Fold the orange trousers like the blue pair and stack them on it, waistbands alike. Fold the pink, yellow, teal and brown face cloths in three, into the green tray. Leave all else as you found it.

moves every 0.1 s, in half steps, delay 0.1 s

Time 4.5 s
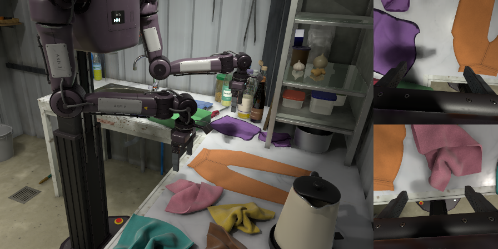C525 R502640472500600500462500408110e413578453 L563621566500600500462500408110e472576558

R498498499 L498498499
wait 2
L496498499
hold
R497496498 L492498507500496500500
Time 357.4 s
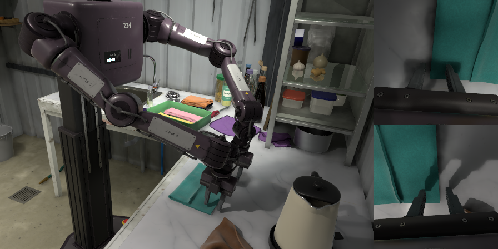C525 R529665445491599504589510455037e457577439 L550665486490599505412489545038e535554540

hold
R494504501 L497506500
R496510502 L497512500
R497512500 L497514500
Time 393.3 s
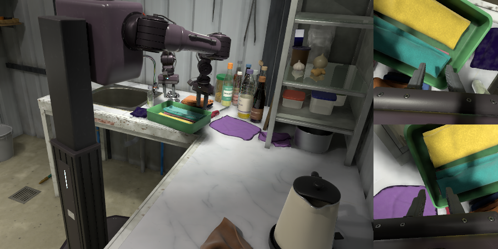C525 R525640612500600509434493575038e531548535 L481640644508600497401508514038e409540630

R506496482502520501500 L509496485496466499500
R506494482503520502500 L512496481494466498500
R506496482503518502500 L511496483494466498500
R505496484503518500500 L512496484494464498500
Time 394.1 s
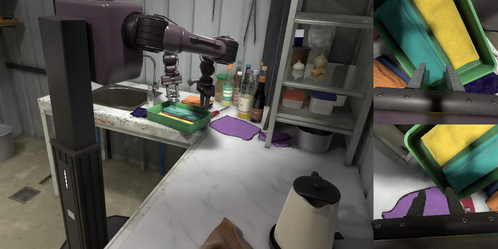C525 R529638605502599513459489590038e537550526 L486639638512599494409508460038e409545630

R506496482503518502500 L511496483494466498500
R506496482502518501500 L512496484494466498500
R505496484502520501500 L511496483494464498500
R505496484502520501500 L509496485494464498500
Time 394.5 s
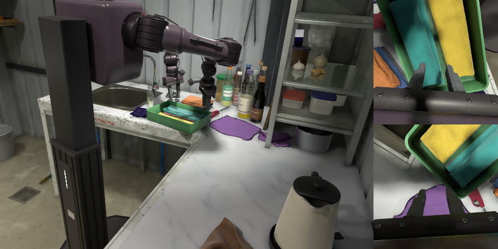C525 R530638602502599514473487595038e539550521 L489638634515599493423507436038e408548629

R505496484503518500500 L510496487494466498500e508504496
R505494484503518500500 L509496485494466498500
R505496484503518502500 L512496484494466498500
R505496484503518502500 L509498485493466499500
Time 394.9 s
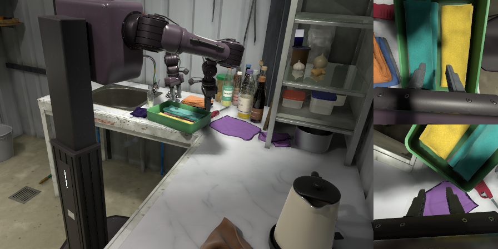C525 R532637599504599516487485598038e540551516 L492638631518598493443504418038e408549629

R507496485502520501500 L511496486494466498500
R507496485502520501500 L511496486496464499500
R505496484502518501500 L509496485496464499500
R505494484502518501500 L509496485494466498500
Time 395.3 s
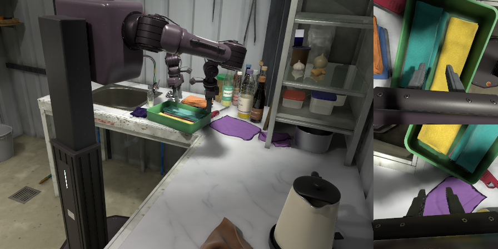C525 R534637596505598517502483599038e542551513 L495637628521598494468501405038e408552628

R506496482503520500500 L511496486494466498500
R505496484503518500500 L511496486494466498500
R507496485503518502500 L511496486494466498500
R505494486503520502500 L508496486494464498500
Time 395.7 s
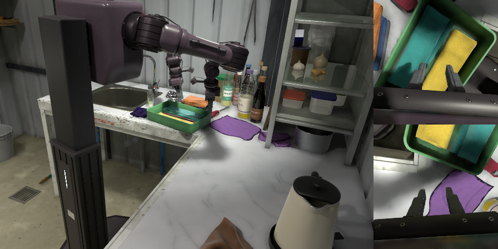C525 R535636592507598518516481597038e543552508 L498637625523597495494496400038e409555627

R505496484502520501500 L510496487494464498500
R505496484502518501500 L509496485493466499500
R505496484502518501500 L509496485493466499500
R505496484502518501500 L509496489496468499500
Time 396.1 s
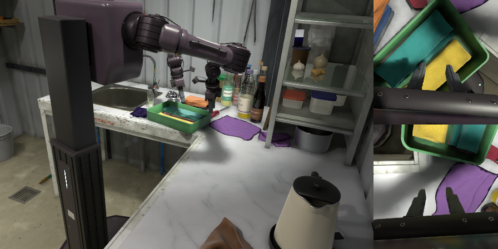C525 R537635589508598518531480593038e543552505 L500636622525597497522491403038e410558626

R502496491 L505498491498480499500
hold
L497498500
hold
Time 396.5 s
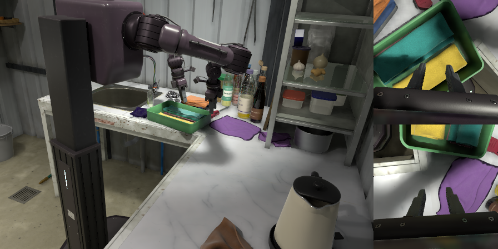C525 R538635588509598519535480592038e544552504 L501636621526597498530490405038e410559625

hold
hold
hold
R497498500
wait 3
B500500499
L496498499 B500500494
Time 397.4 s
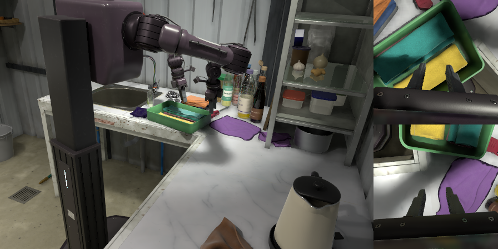C525 R538635588509598518535480592038e543552504 L501636622526597498530490405038e410559625

B500500487
B500500480
B500500473
B500500466
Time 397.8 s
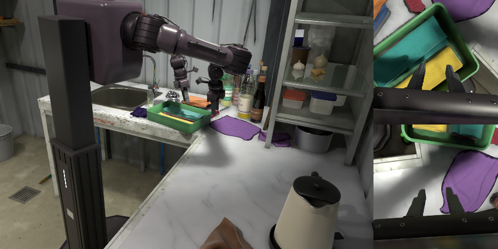C525 R542635581510598518540480589038e543552496 L507636617526597497524490403038e416559626

B500500460
B500500455
B500500449
R498498499501502498500 B500500443
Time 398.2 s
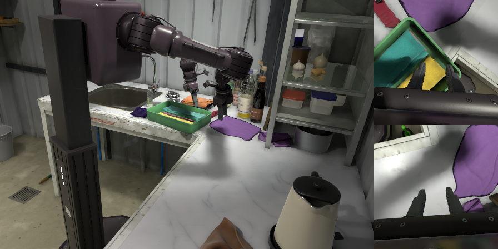C525 R550635563512598516552480583038e539552479 L521636603525597493511490401038e432559625

B500500438
R497498498500500500500 B500500434
B500500431
R497498500 B500500427
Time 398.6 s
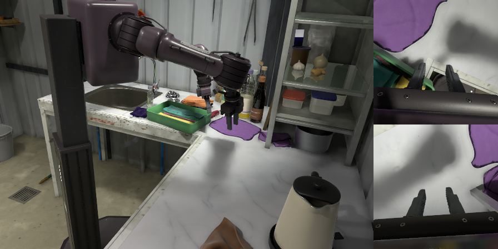C525 R558635535516598514568479570038e530552455 L538636580523597488490490401038e455559619

B500500424
B500500421
B500500420
B500500418
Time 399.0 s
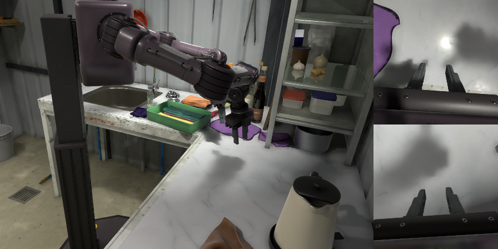C525 R560635500518598510583479552038e513552429 L551636549520597483467490406038e480559607

B500500418
B500500418
B500500418
B500500419
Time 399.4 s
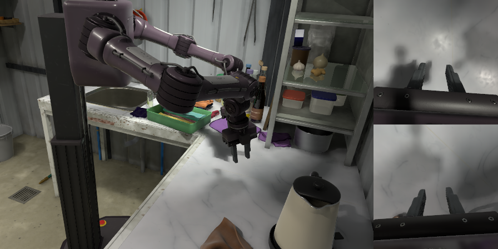C525 R552635464520598505593479529038e489552407 L556636514515597479444490418038e502559588

B500500421
B500500424
B500500426
B500500430
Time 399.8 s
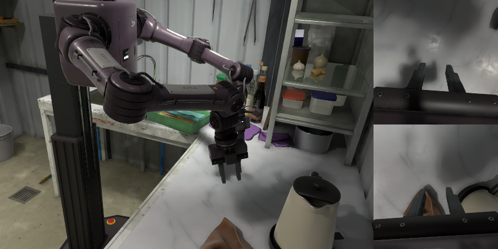C525 R537635434521598500598479506038e462552393 L552636481509597476426490433038e517559565

B500500434
B500500438
B500500442
B500500448
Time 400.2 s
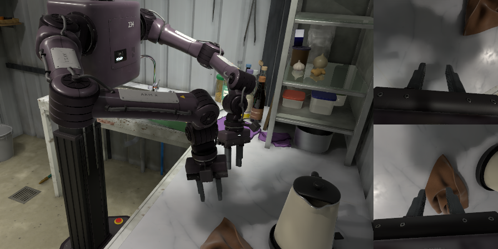C525 R519635412520598496597479487038e438552387 L544636455504597475415491449038e526559545

B500500453
B500500459
B500500466
B500500473
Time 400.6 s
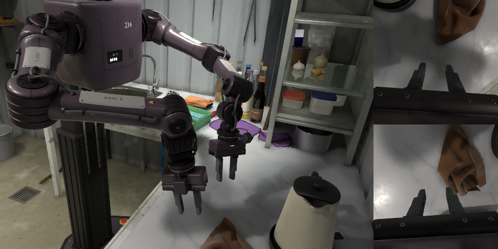C525 R506635399520598493594479475038e422552385 L535636439501597474409491460038e529559531

B500500479
B500500485
B500500492
hold
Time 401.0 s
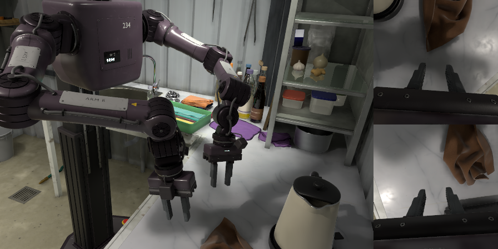C525 R500635395519598492593479470038e416552385 L531636434500597474407491465038e530559525

hold
L512522491500496500500
L523544477500494500500
L526552472500492500500
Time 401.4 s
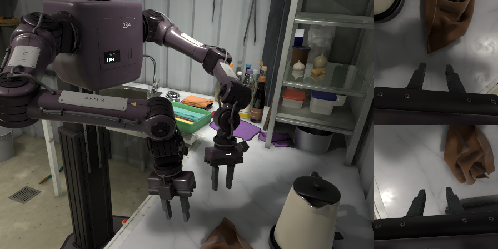C525 R500635395519598492593479470038e416552385 L534641431500597474408490463038e528560522

L528552471499492502500
L526552472497492500500
L526548477498492499500
L514540488
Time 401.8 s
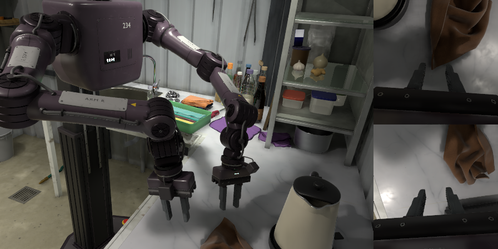C525 R500635395519598492593479470038e416552385 L541653424501597474410490457038e522563512

L502534497
L498530503
L499528504
L499528504
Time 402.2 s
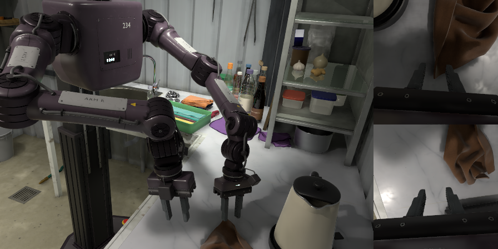C525 R500635395519598492593479470038e416552385 L541661424502597474410490457038e518565508

L499528504
L498516503
hold
hold
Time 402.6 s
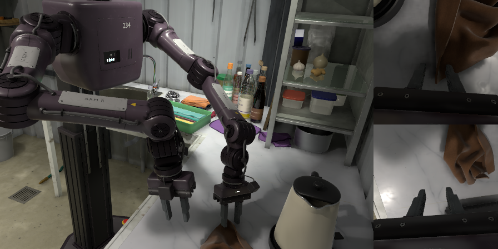C525 R500635395519598492593479470038e416552385 L541665423502597474410490457038e515567506

hold
hold
hold
L496496505
L495496504
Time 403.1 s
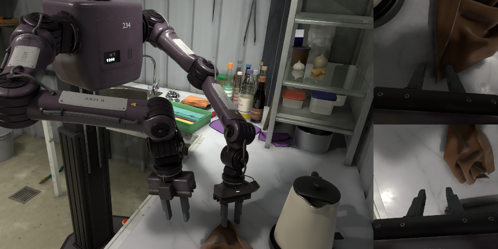C525 R500635395519598492593479470038e416552385 L541665423502597474410490457038e516567506

hold
hold
hold
L496506505
L498514506
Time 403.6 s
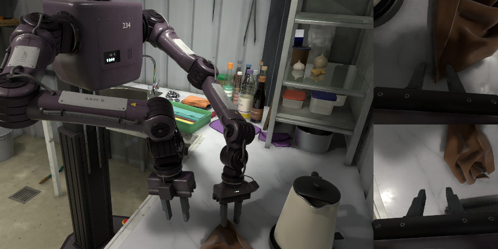C525 R500635395519598492593479470038e416552385 L541665423502597474410490457038e515567506

L498510506
hold
hold
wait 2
L498498503500500500462
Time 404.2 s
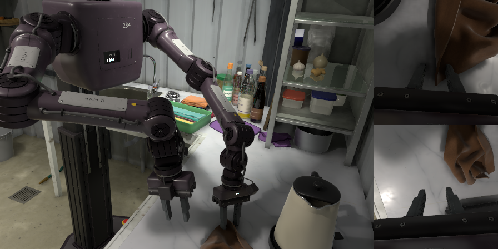C525 R500635395519598492593479470038e416552385 L541667423502597474410490457038e514568505

hold
hold
L496496505
hold
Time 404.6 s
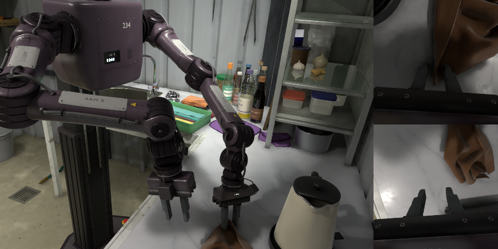C525 R500635395519598492593479470038e416552385 L541667423502597474410490457016e514568504

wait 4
L496498505
hold
hold
L496496505
L495496504
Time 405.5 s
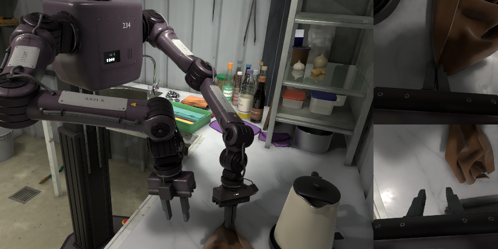C525 R500635395519598492593479470038e416552385 L541667423502597474410490457003e514568504

hold
hold
L496498505
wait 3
R505498506500498500500 L500490513502500497500
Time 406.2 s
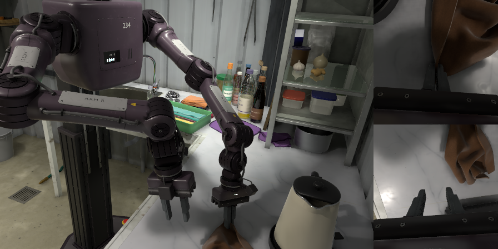C525 R500635395519598492593479470038e416552385 L540667423502597474410490457003e513568504

R511498509 L501484521505502496500
R515498509500496500500 L502482527508504496500
R515498509 L502482524506504495500
R514498508497496500500 L502482524506502495500
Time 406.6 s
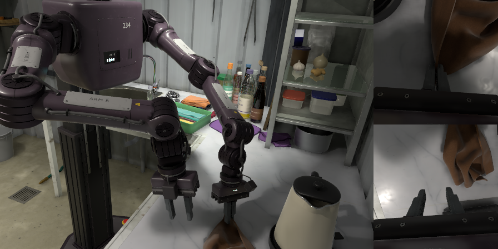C525 R503635397519598493594479472038e419553386 L541664427504598479409495458003e517567508

R514498511 L500482526508502496500
R517498518500496500500 L500482536507504498500
R518500522499492502500 L498484549506506499500e527490534
R520500526499492502500 L498484554504508501500
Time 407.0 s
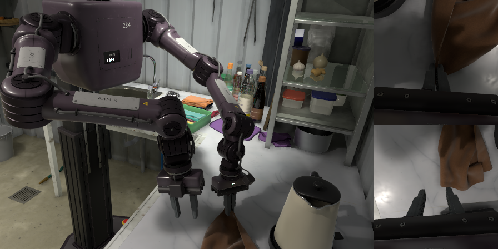C525 R507635399519598493595480477038e424553387 L541661434506598483408499461003e522565515

R520498526499492502500 L498484554504508501500
R520498523499492502500 L498482552504508501500
R518500522499492502500 L498482552504508501500
R517500523500492503500 L498484552504506501500
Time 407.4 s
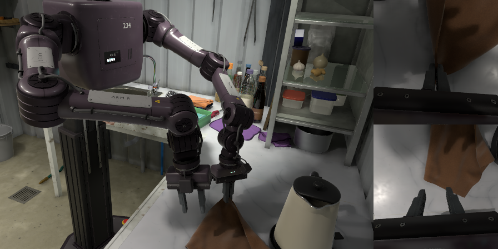C525 R512636404518598493597481483038e429553390 L541657446504599486406499466003e528564525

R519498525500492503500 L498484552504506501500
R520498523499492502500 L497484553506508499500
R518500522499492502500 L497484553506508499500
R517500523499492502500 L492488552504506501500
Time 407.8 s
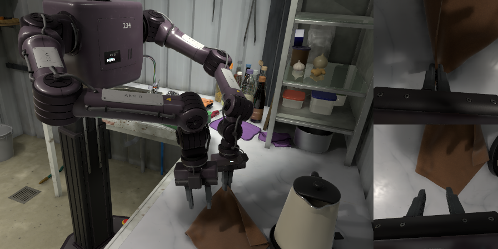C525 R516636409516598494598483489038e436553393 L541654457504599490404501471003e531562535

R517500523499492502500 L488490549503506500500
R516502522499494502500 L485494549503506500500
R514502521499494502500 L485494552503506500500
R516500522499492502500 L485494552503508500500
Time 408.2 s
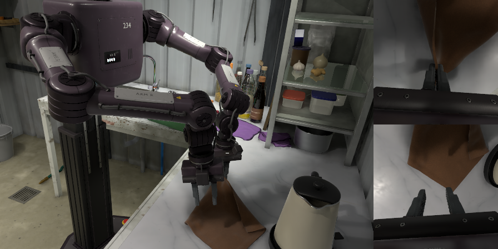C525 R521636414515599494599484494038e441554396 L538652468504600491403501475003e533561545

R516500522499492502500 L484494551503508500500e505488536
R516500522499492502500 L484494551503506500500
R517500521499494502500 L485492549501506498500
R517502521499494502500 L485494549503506500500
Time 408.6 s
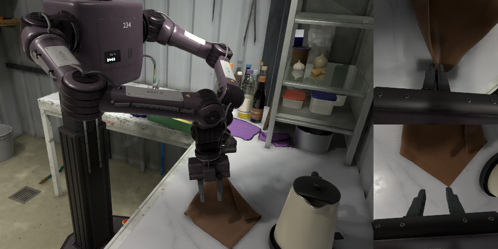C525 R525637419514599494599486500038e446553401 L535651479504600493402502480003e533559555

R514502521500492500500 L485494549503506500500
R514500521502492501500 L484494551503506500500
R514500518500494503500 L485494546501506498500
R509498512499496502500 L491494528501504498500
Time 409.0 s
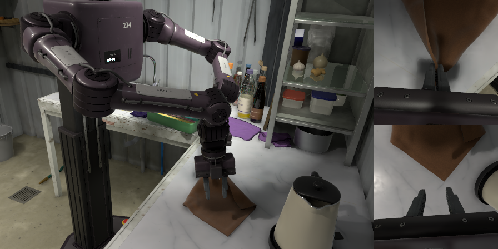C525 R529638423513599495599488505038e451553405 L532650490504600494401503485003e533557564

hold
hold
hold
hold
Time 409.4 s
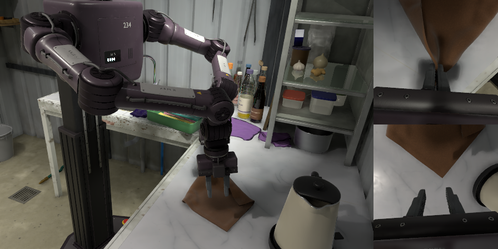C525 R529637424512599495599488506038e452553406 L532650491504600494401503485003e532557565

hold
R494498501 L498500499
R494500498
hold
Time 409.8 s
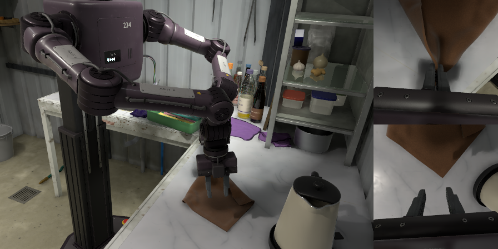C525 R529638424512599495599488506038e451553405 L532650491504600494401503485003e532557565

hold
L498498499
hold
R498500509501496498500 L496498502
R503506525500488500500 L491498505
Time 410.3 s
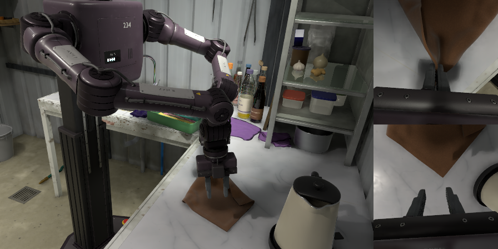C525 R529638424513599495599488507038e451553405 L532650491504600494401503485003e532557565

R506512538498482499500 L485500509500498500500
R509514545498480499500 L484500511
R507514543500482500500 L484500511500498500500
R508512542500482500500 L485500509500496500500
